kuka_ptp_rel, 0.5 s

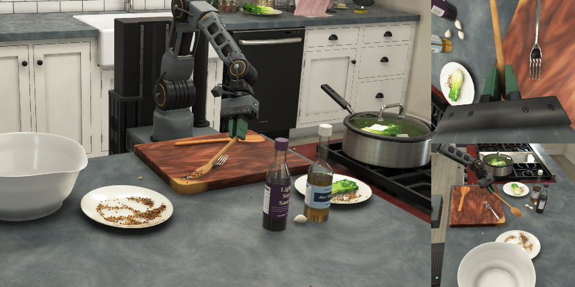R joints -2 9 113 -41 34 -85, 544 -49 1045, 50 -35 -79, -81 -51 -29, 11. Torso joints 470. Camera 2031 -1021 1638, -81 49 -33, 50 86 5

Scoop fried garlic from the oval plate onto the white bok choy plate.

PTP_REL {A1 -7.13, A2 -3.34, A3 4.74, A4 2.89, A5 -5.78, A6 -13.18}
GRIP(0.0)
